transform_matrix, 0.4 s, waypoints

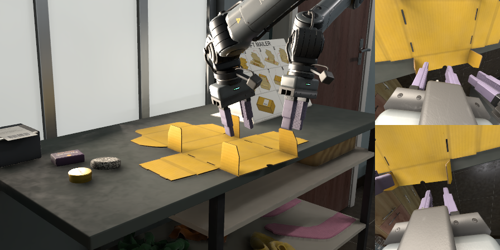R 54 25 97, 0 18 -98, 2 -98 -18, 30. L 113 158 99, -3 -26 -97, -22 -94 26, 45. Base. Camera -664 906 384, 77 -58 -25, -60 -80 1
right matrix: 1.000 0.017 -0.001 0.054 0.017 -0.984 0.178 0.025 0.002 -0.178 -0.984 0.097; gripper: 0.030
left matrix: 0.976 -0.215 -0.026 0.113 -0.215 -0.942 -0.258 0.158 0.031 0.257 -0.966 0.099; gripper: 0.045
base: 0.000 0.000 0.000

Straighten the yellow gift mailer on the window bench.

right matrix: 1.000 0.018 0.001 0.032 0.018 -1.000 0.025 -0.001 0.002 -0.025 -1.000 0.057; gripper: 0.000
left matrix: 0.883 -0.468 -0.034 0.157 -0.468 -0.874 -0.134 0.150 0.033 0.135 -0.990 0.069; gripper: 0.089
base: 0.000 0.000 -0.001
